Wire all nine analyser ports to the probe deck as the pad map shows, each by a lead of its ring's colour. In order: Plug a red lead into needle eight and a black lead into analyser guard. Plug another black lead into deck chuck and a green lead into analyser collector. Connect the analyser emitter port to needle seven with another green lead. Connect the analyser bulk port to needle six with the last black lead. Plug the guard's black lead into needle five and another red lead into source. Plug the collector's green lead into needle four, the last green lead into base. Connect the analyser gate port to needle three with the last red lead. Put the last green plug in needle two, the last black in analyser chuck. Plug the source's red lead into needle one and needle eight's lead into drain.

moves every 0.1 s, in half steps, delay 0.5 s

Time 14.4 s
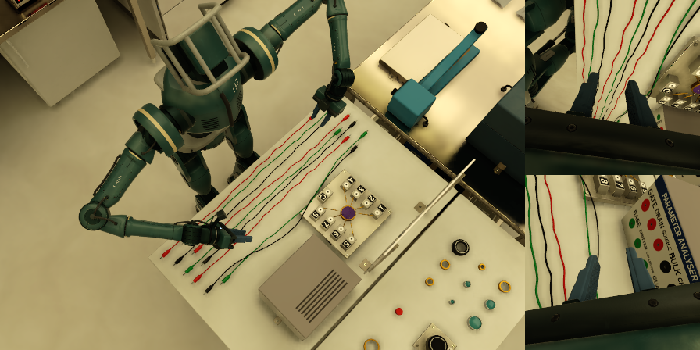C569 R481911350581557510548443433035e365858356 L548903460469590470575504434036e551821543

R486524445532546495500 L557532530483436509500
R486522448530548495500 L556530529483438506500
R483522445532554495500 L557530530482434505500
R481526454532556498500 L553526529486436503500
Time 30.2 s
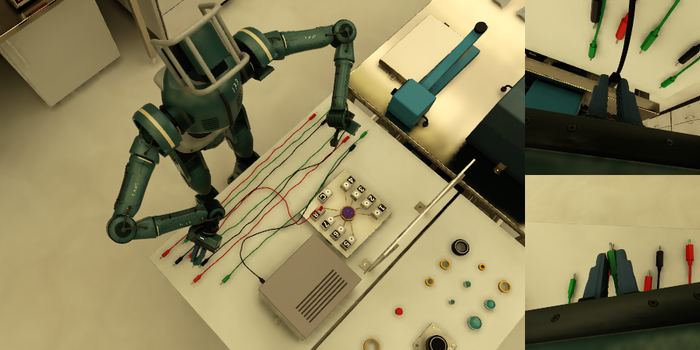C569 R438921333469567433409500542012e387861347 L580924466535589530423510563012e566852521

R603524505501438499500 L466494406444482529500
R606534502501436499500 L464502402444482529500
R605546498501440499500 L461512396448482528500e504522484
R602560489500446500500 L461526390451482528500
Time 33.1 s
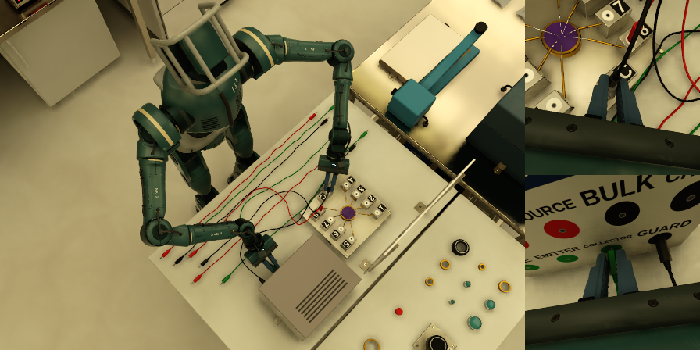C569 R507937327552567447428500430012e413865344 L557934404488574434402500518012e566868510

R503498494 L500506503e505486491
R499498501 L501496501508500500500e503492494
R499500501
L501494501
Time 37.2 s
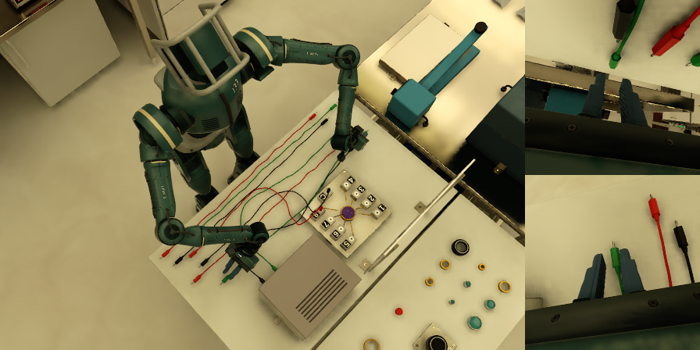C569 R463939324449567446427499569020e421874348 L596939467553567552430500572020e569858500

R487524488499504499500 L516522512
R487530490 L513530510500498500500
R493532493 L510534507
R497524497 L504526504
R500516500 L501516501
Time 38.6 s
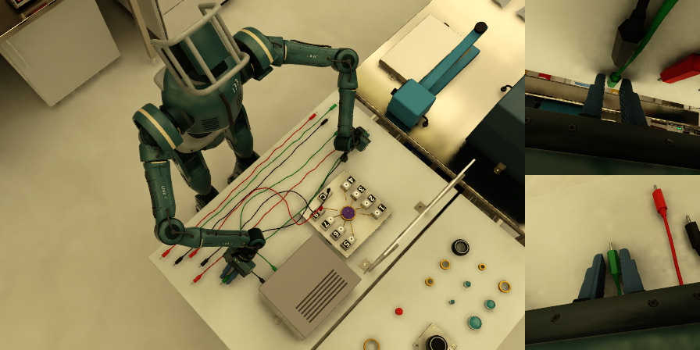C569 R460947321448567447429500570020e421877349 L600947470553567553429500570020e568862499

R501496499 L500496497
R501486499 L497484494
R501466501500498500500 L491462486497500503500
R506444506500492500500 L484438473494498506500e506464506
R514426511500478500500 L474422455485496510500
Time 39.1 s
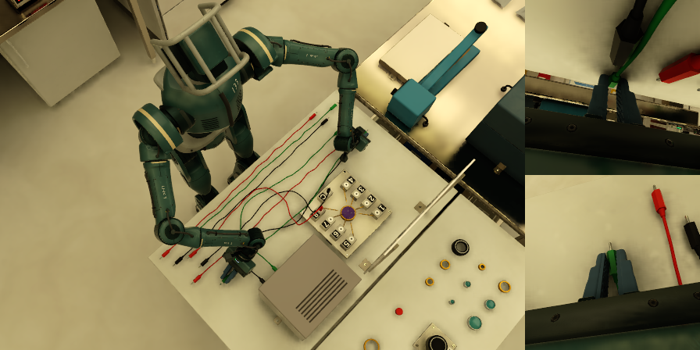C569 R460947321448567447429500570012e421877349 L599947471552567553429500570012e568862499

R522412518500460500500 L465418436474494519500
R530412526500448500500 L459422416461492529500
R540422533500444500500e480452486 L456432405454490533500
R550438537499442501500e491456489 L453444396448490536500
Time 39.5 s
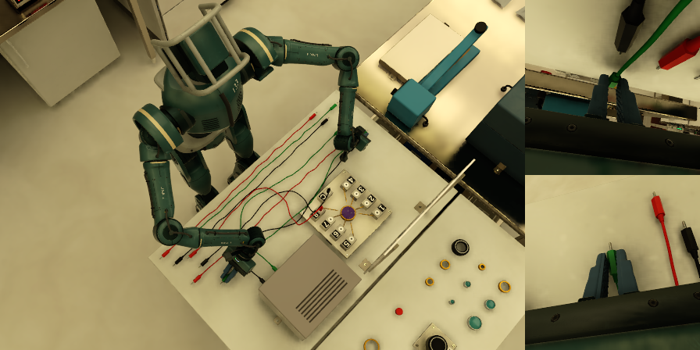C569 R460942321449567446428500569012e420876348 L598941468552568552429500571012e568860500

R556452540499440501500 L453456393446490536500
R560470541500442500500 L454468395446490536500
R566482544500442500500 L454476392446490539500
R570494542500442500500 L454484389446490539500e500514492
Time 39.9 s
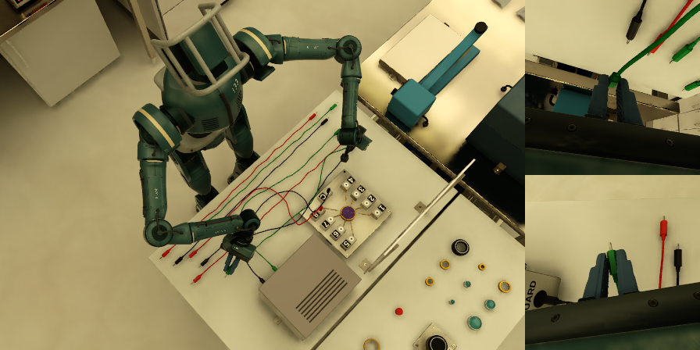C569 R466924326468567433410501544012e414867345 L590925453537585537425504566012e569852503

R573506540500440500500 L454490386444490538500e500518489
R576520537501440499500 L452498385446490536500
R578534534501440499500 L451504378447490538500
R580548524500442500500 L452516379453490535500
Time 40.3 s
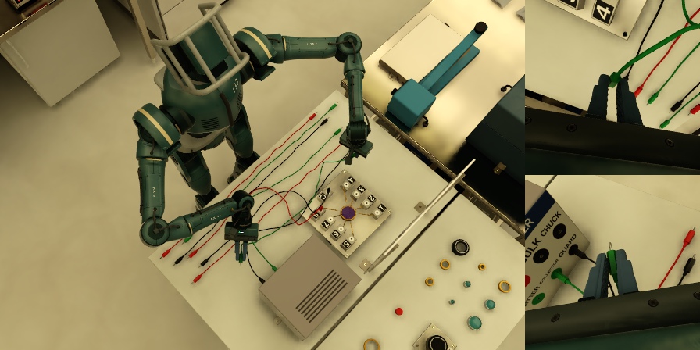C569 R478915334499567425400500502012e413860343 L580916431510599502419507558012e569850504

R581564514500444500500 L454528381458490529500
R571568501501458499500 L458540393469492520500
R555566492501480499500e533522509 L466552414e480542434
R536554485 L478554442e482526444
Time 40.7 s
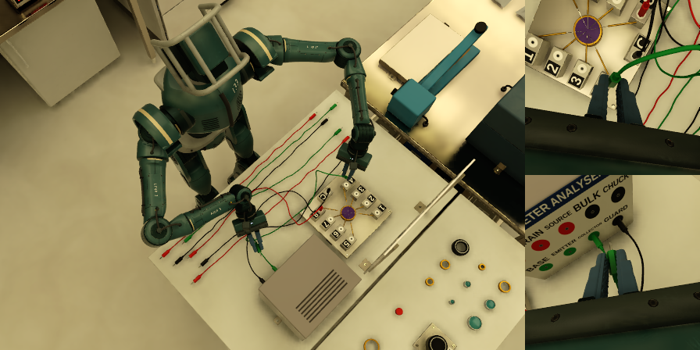C569 R494917343531567432409500459012e415859343 L570914406484592464413504549012e569854501

R522536485 L487548471e487520465
R508520491 L494532492
R503506497 L499514499
hold
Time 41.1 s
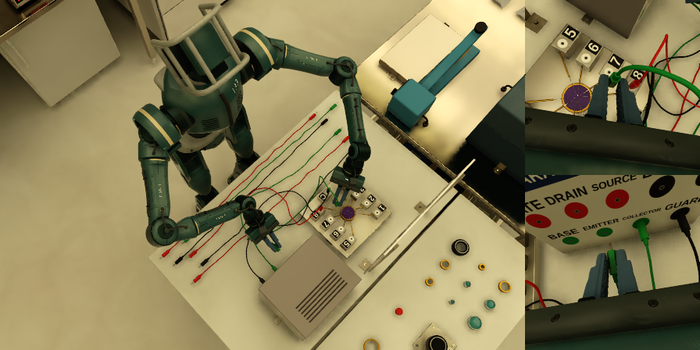C569 R509930345552567447428500430012e418863344 L561920382471575440410500543012e567866491

hold
R504500496 L500506500
R510500493499500499500 L499510499503500500500
R511500491 L499514499
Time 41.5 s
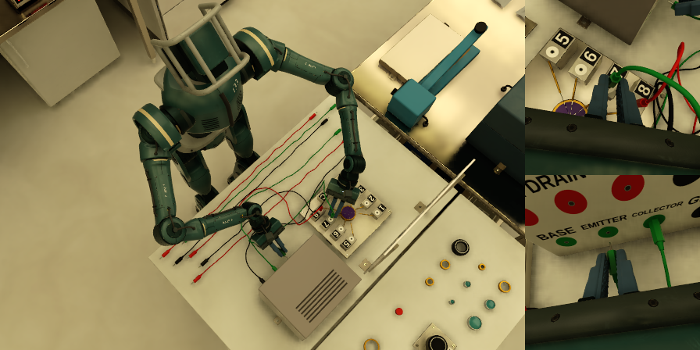C569 R514937343552567447429500430012e423866346 L558928377471574440410500543012e564871482

R508500491 L500514500
R510500490 L499516501
R513500490 L500516500
R513500490 L500516500
R512498487 L501516501
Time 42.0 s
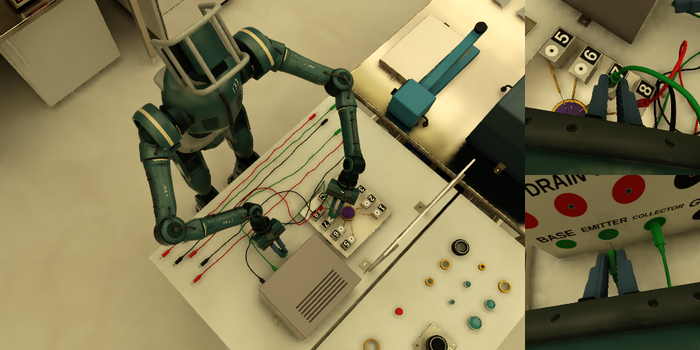C569 R515937342552566447429500430012e424866346 L558929377471575440410500543012e563871482

R515496484 L502524504
R518494478 L502534507
R521492476 L502538510503500500500
R525490471 L500544511
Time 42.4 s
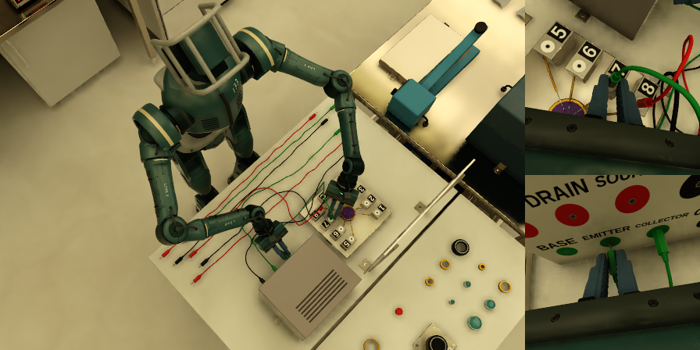C569 R517937340553566447429500430012e425866346 L558933377471575441410499543012e563873481

R521490473 L500540511
R519492474 L502538510
R515494481 L500528508
R508496489 L500518506
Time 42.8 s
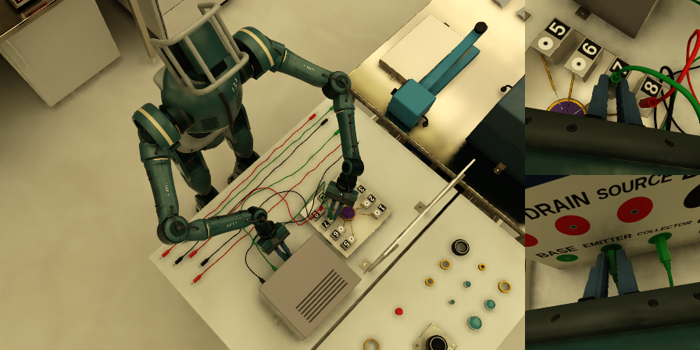C569 R518937338552567447429500430012e426866346 L558935377471574439410500543012e562875481

R504498496 L500506503
R499498501 L501498501
R499498501 L501496501e504486496
hold
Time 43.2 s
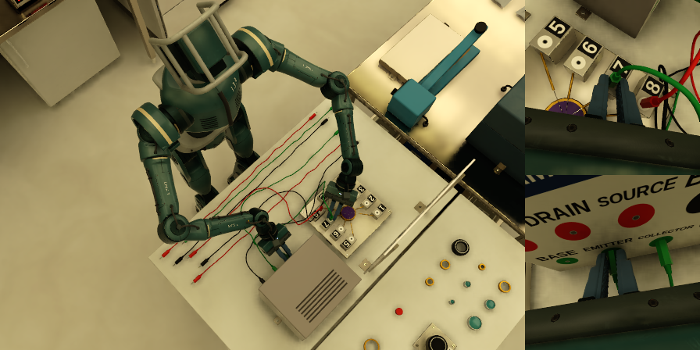C569 R519937338551568448429500430012e427865347 L558936377472573438410501543012e561876481

hold
hold
R500498500499500499510 L501498501500500500510
R501498499500500500508 L501500501500500500508
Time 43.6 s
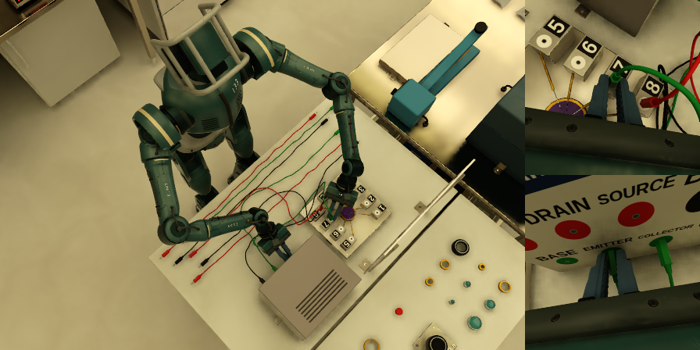C569 R519937338552567447429500430012e426866346 L558936377471575440410499543012e562875481

R499500501 L501498501
R497502503 L500498500
R496500504 L501494501
R496494504 L501494504
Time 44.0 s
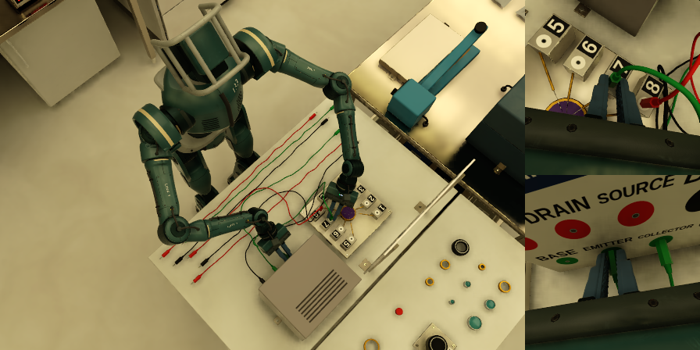C569 R519937338552567447429500430012e426866346 L558936377471575441410499543012e562874481

R493486504 L504488510
R486480506500502500500 L506482520
R466468512500506500500 L508470544503502497500
R444458515500512500500 L507464568510502493500
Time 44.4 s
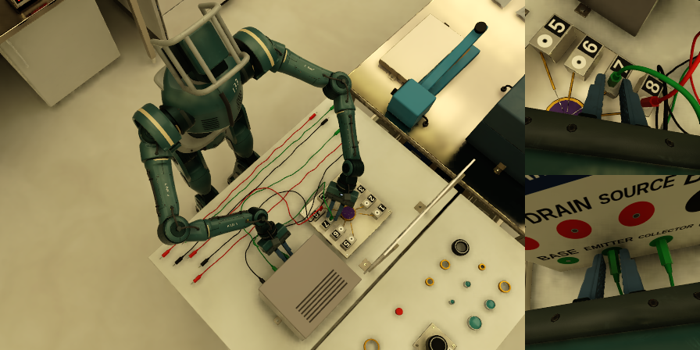C569 R519937338552567447429500430020e426866346 L558935377471575441410499543020e562874481

R414456514500528500500 L508464593524504484500
R394464512500544500500 L504470612538508475500
R384474508500556500500 L502478622547510468500
R386484504499562501500e483506500 L500486622550510465500e511442529
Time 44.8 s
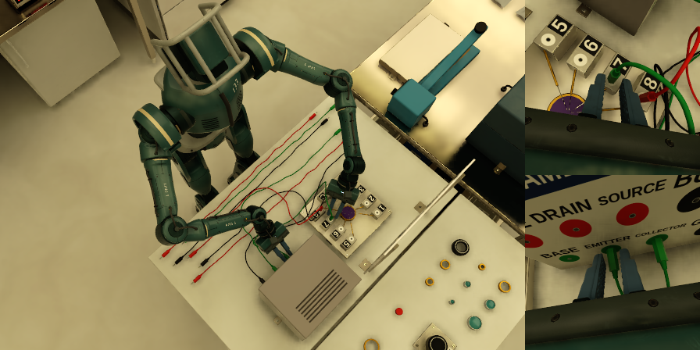C569 R517934339552567447428500430020e424865346 L559933379471575441410499543020e563873483

R388492501499564501500 L498494620553512465500e506452514
R393496502500564500500 L499496613554512464500e504462504
R392500499501566501500 L497502610554512464500
R392504499501566501500 L495506609554510464500
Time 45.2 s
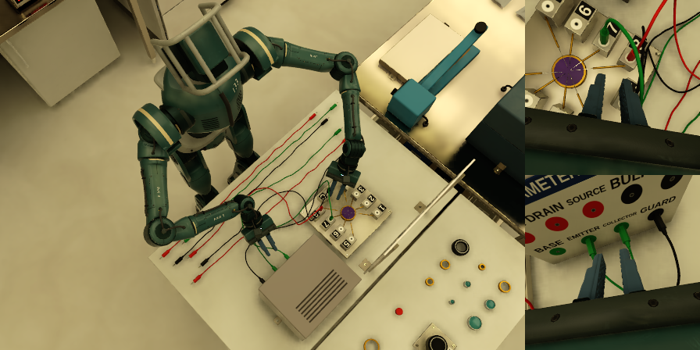C569 R500925342541567438416501445020e415862344 L561925398479587455411502546020e568863496

R394506498501564501500 L495508612554510464500
R391510498500564503500e473494499 L492512615554510464500
R387516499499564501500e472474495 L492518618554510464500
R385520498500562500500e463472498 L491522619552510464500
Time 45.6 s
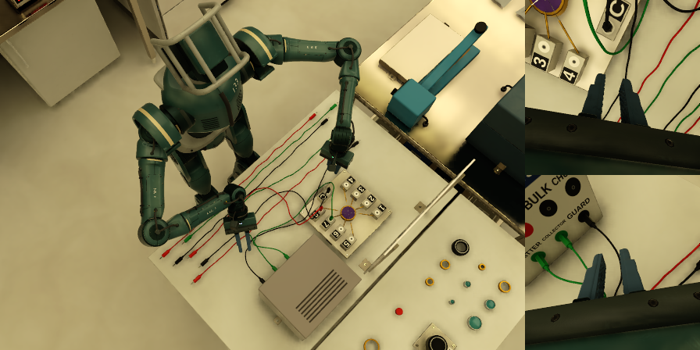C569 R477923343510566426401501487020e411864344 L561923423501600491417506555020e569852501

R384530497501556501500e450472500 L491530619546510469500
R388536495501546501500e448472502 L491536613538508475500
R407542496500528500500e449484507 L492544595522504485500
R432546499e458500509 L494548572
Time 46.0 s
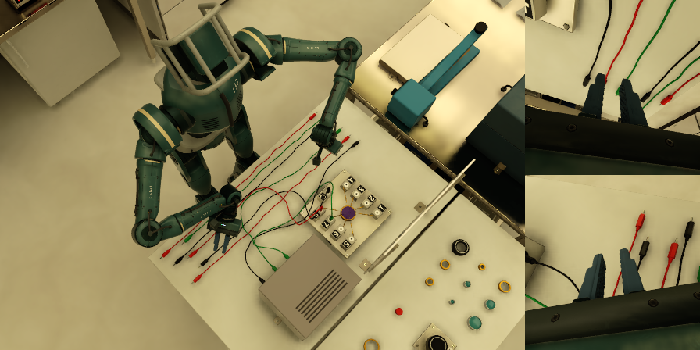C569 R454924342475567430406500534020e405866345 L560924447528592527423505563020e569851499

R460540501 L497542544
R483530500 L498530520
R494516500 L499518504
hold
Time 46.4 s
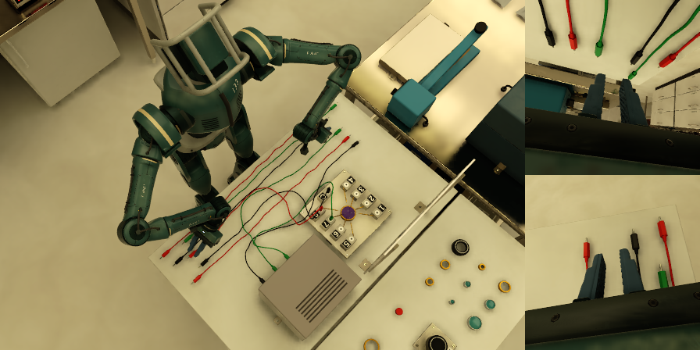C569 R429930342449567445427500568020e395860345 L558930472550570551428501570020e569855498

R501500499
hold
L500500500
R497502497 L503502503
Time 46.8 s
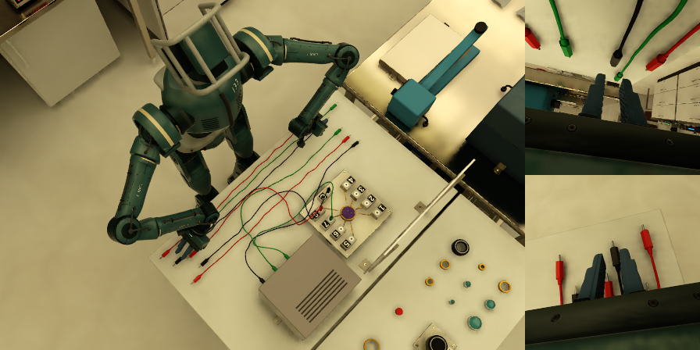C569 R419938342447567448430500571020e389861346 L557938482552567553429500570020e568860502

R493504493 L507504507
R487512488 L512512511
R484522485500498500500 L516520512500502500500
R487530488 L513528510
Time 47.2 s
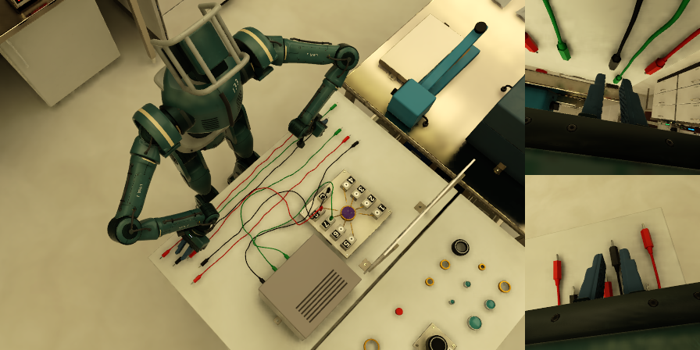C569 R419939341447567448430500571020e389861346 L557939482552567553429500570020e568860502

R491532492 L507532507e498508490
R497526497 L503524503e498508487
R499516499 L501514501
R500508500 L500508500
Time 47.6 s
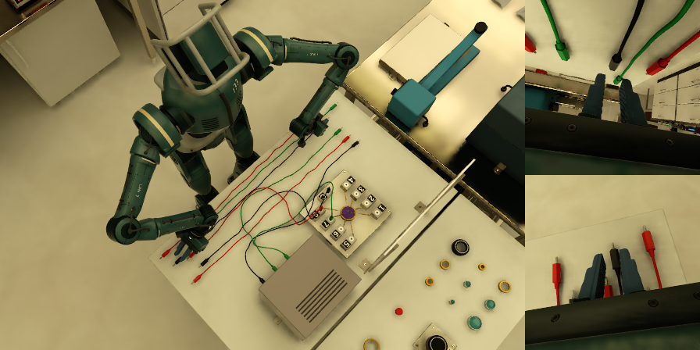C569 R418940340447567448430500571020e388861346 L558940484552567553429500570020e568860503

hold
hold
R500502500500500500480 L500502500500500500480
hold
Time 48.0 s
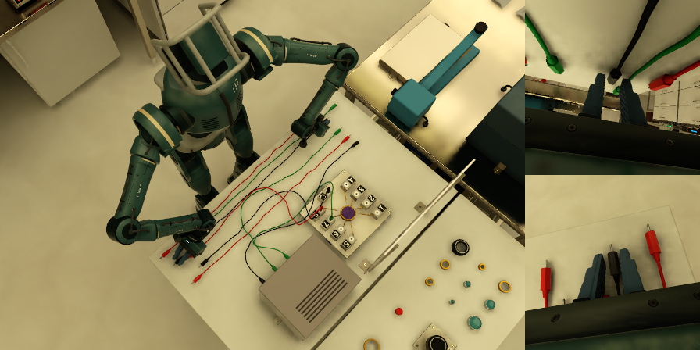C569 R416946338448567447429500570020e388863347 L560946485553567552430500571020e568862502

hold
hold
R503500497 L500500497
R503492497 L498490496
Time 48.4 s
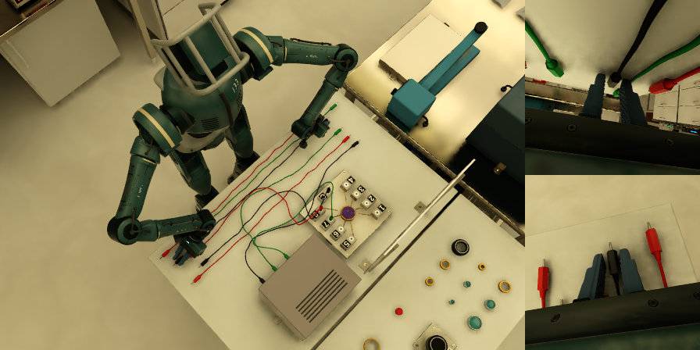C569 R416947338448567447429500570020e389864347 L560946485553567552430500571020e568862502

R504480498 L496474490
R506458503500498500500 L494450477497500500500
R511440503500492500500 L492430459494498503500
R524424504500478500500 L493422438483494509500
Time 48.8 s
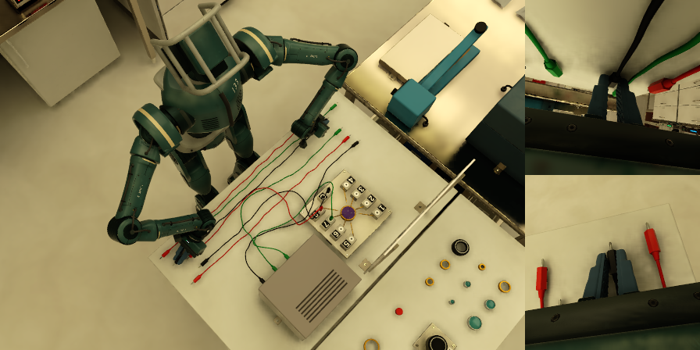C569 R415947338447566447429500570012e389864347 L560946485552567553429500571012e568862502

R540414502500464500500e484460499 L496424418471490516500
R557416502500452500500 L498434401459486522500
R572426503500446500500 L502442388454486525500
R581442503499444501500 L506452381450484526500e500472506
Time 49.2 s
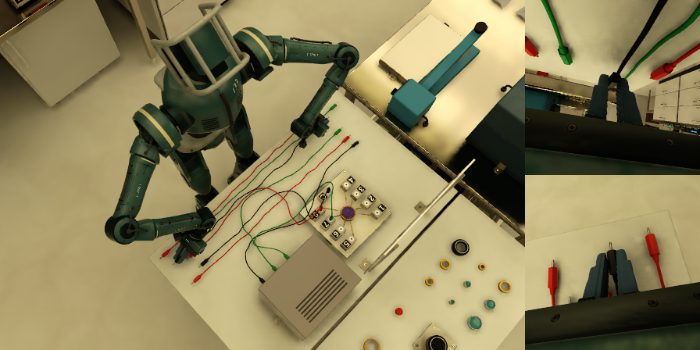C569 R417940338448567446428500569012e387862347 L559939482552568551429501571012e568860503

R586456500499444501500 L507462377447484527500e500480503
R588468498500444500500 L509470373444482529500e500492503
R590478498499442499500 L510476371443482531500e500500503
R590486495499442499500 L512484372443482531500
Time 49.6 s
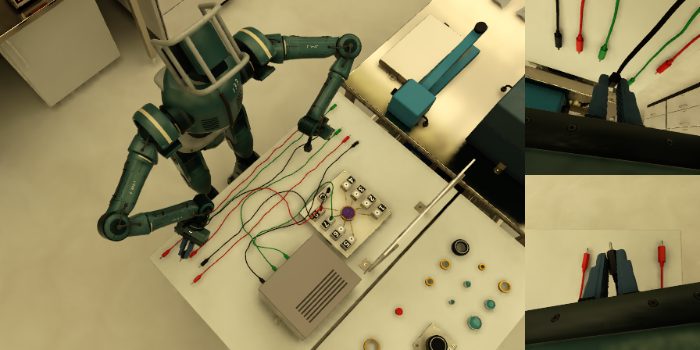C569 R426923339466567434411500546012e383854347 L558924463539584537423507564012e569851505

R592492494500444500500 L512490372443482528500
R595498494501444499500 L513496368443482528500
R599504492501442499500 L514502367445482528500
R603510488500442500500 L516508368450484526500
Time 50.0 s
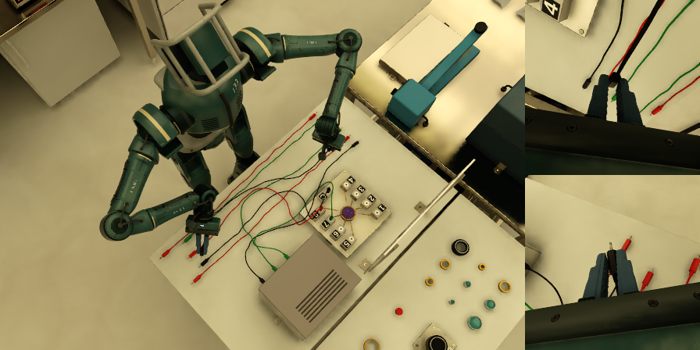C569 R445914339495567426400500507012e386850345 L560916437516599505414512549012e569847505

R604516484500446500500e532488492 L514516372454484525500
R604520478500454497500 L514526375461486521500
R597524474501466499500 L513536382469490515500
R580528471501482499500 L511548399483494509500e477542417
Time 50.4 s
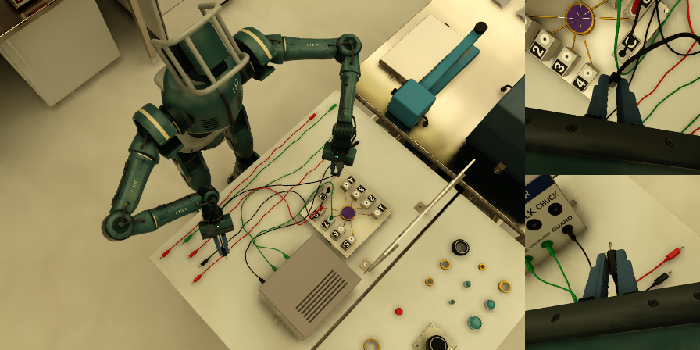C569 R465913338526567430406500465012e388848345 L562914409498594466406509532012e569851503

R562524473 L510554423
R541518478 L505548455
R521512484 L501540482
R508506491 L498524496
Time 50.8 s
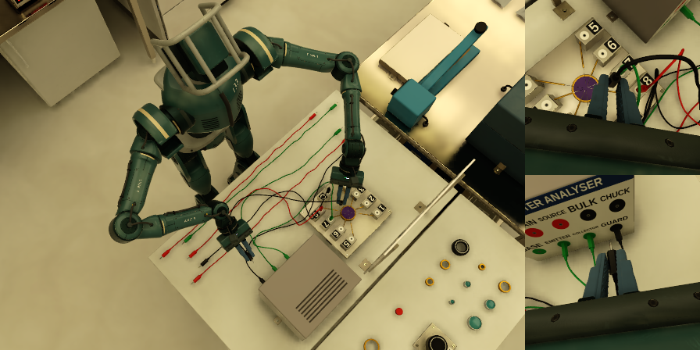C569 R487916334549566444425500434012e395846343 L566917382488578438402501520012e568861492

hold
L499504501
hold
R500502500
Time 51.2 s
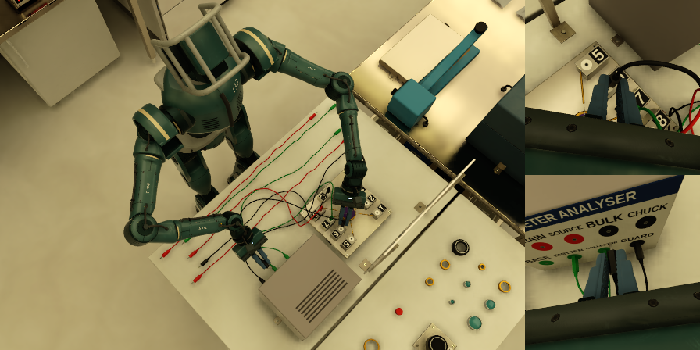C569 R499921329552566447429500430012e405847342 L567927368487574434402499518012e563868477

R503502497 L500506500501500499500
R507500493 L500510500504500498500
R508500491 L499512499
R508500491 L500512500
R508500491 L500514500
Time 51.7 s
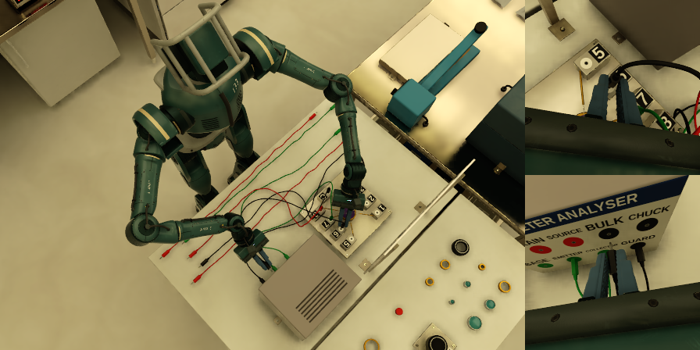C569 R499921328552566447428500430012e407848342 L567929367487574434402500519012e562870475

R510500490 L500516500
R511500488 L500516500
R512498487 L500518500
R517498483 L500526503
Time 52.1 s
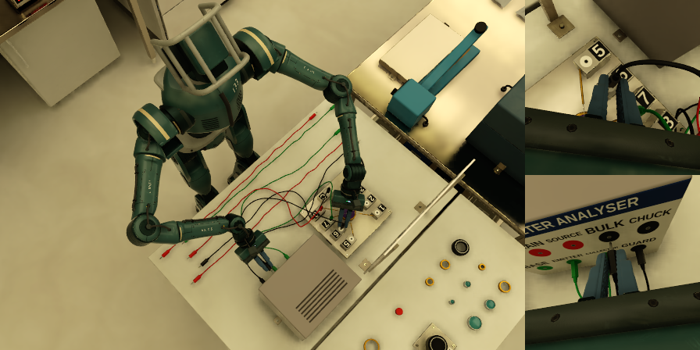C569 R500921327552567447428500430012e408848342 L567930367488576436402500519012e562870474

R518494478499500499500 L499532507
R521492476 L499538510
R525492468 L497546511
R519492474 L497540511
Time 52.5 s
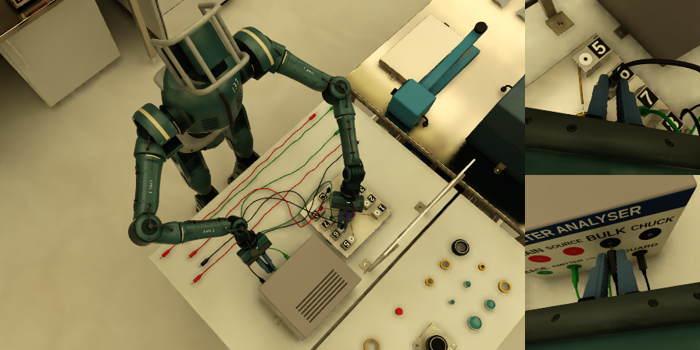C569 R502921325552567447428500430012e409848342 L567933367488575435402500519012e561872474

L499538510
R515494481 L499528507
R508496489 L500518506
R504498496 L500508503
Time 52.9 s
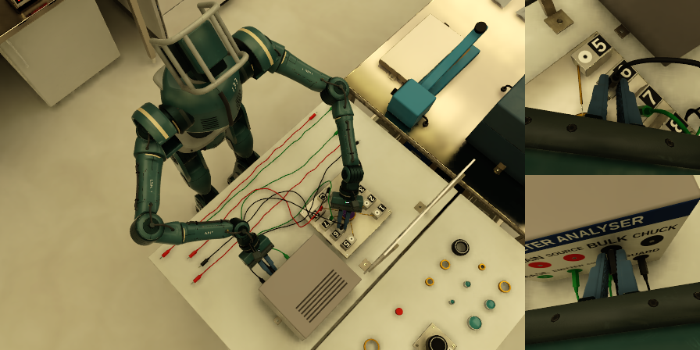C569 R504921323552568448429501430012e411847342 L567936367488574433402501518012e560874474

R499500501 L500498503
R497500503 L501496501
hold
hold
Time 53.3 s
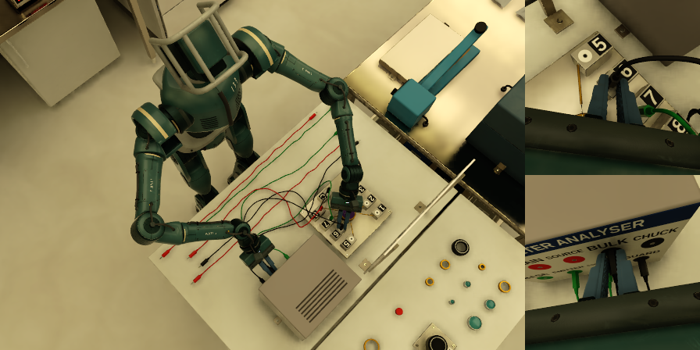C569 R504921323551568448429501430012e411847342 L567936367488573433402501518012e560875474

R501500501500500500510 L501498501500500500510
R501500501500500500508 L501500501500500500508
R499500501 L500498503
R496500501 L500498503
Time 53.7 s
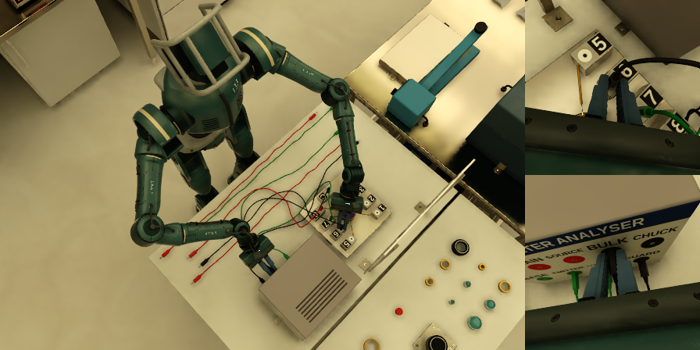C569 R504921323552566447428500430012e410848342 L567936367488575435402500519012e560874474

R496498501 L499496501
R497494503 L500494503
R494488506 L502488510e510486510
R485480510 L505482521501500499500
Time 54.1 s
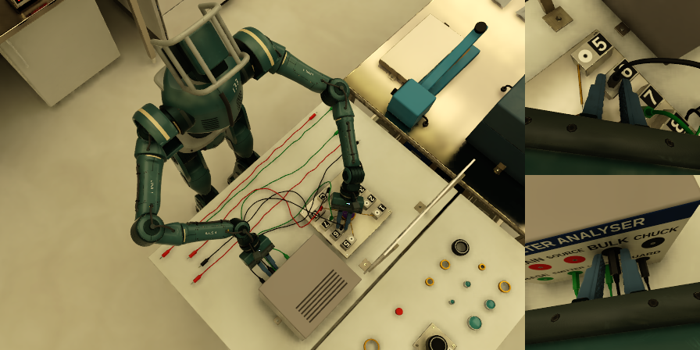C569 R504921323553566447428500430021e410848342 L567936367488575435402500519020e560874474

R464468518500504500500 L507470542507502496500
R440464525500512500500 L511462566514506491500
R413468530500528500500 L517462586526514481500
R395480532500544500500 L519470599540520472500
